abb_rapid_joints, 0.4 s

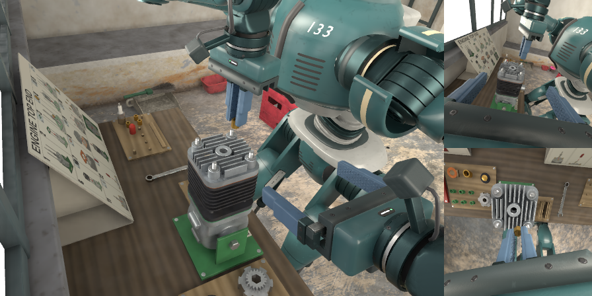R joints 104 -3 -78 99 106 -100 -94, 298 94 1040, 1 0 -100, 30 -95 1, 12. L joints 133 104 -123 111 -22 84 -76, 311 304 1072, 1 -97 -26, -100 -1 0, 110. Torso joints 339. Base. Camera 563 511 1366, -39 -67 -63, -89 45 6
T_ROB_R: MoveAbsJ [104.5,-2.5,-77.5,98.6,105.5,-99.6,-93.6], vmax, fine, tool0;
T_ROB_R: g_MoveTo 12.1;
T_ROB_L: MoveAbsJ [133.4,103.6,-123.3,110.8,-22.4,83.8,-76.1], vmax, fine, tool0;
T_ROB_L: g_MoveTo 109.5;
Set_torso [338.5];
Set_base [0.0,0.0,0.0];

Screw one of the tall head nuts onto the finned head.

T_ROB_R: MoveAbsJ [106.4,-9.9,-80.3,91.5,105.9,-96.4,-109.3], vmax, fine, tool0;
T_ROB_R: g_MoveTo 8.9;
T_ROB_L: MoveAbsJ [133.3,103.6,-123.4,110.8,-22.5,83.7,-76.2], vmax, fine, tool0;
